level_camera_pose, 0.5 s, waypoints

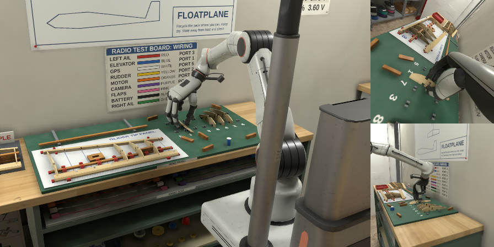R 13 634 1480, 0 100 -1, -88 0 -47, 26, tips 21 43 176, 34 90 178, 9 90 178, -14 57 94, -30 55 85. Camera 669, 2 40 92, 100 -4 0
R503658620500600499412500453026t500500500i500500500m500500500r500500500l500500500

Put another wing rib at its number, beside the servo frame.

R504659620500600499412500453012t500507501i500489500m500491500r500500499l500501500
